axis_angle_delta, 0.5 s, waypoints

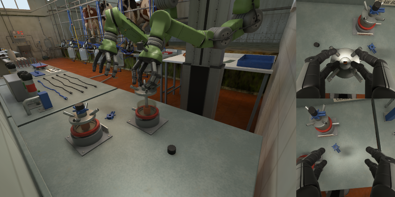R 568 -235 214, 41 -3 -91, -8 -100 0, 103, tips 18 -60 147, 18 59 146, -18 61 147, -18 -61 147. L 543 3 193, 48 0 -88, 2 -100 1, 46, tips 19 31 147, 18 -30 147, -18 -23 146, -18 22 146. Base. Camera 928 365 383, -67 -60 -44, -65 76 -4

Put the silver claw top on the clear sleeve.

right position: 0.0 0.0 0.0; gripper: 10.2; thumb: 0.0 0.0 0.0; index: 0.0 0.0 0.0; middle: 0.0 0.0 0.0; ring: 0.0 0.0 0.1
left position: 0.0 0.0 -1.2; gripper: 4.6; index: 0.0 0.0 0.0; middle: 0.0 1.6 -0.5; ring: 0.0 -1.6 -0.5
base: 0.0 0.0 0.0
